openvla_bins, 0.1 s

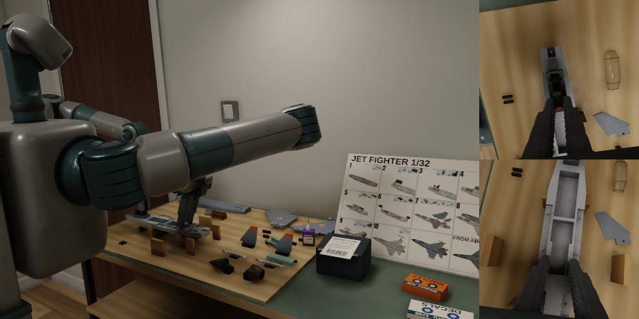R -176 200 1237, -25 88 40, 58 -20 79, 30. L -333 163 1337, 7 98 20, 57 -21 79, 13. Base. Camera 1315, -6 -98 -20

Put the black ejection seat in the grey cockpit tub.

128 128 128 128 128 128 60 128 128 128 128 128 128 21 128 128 128
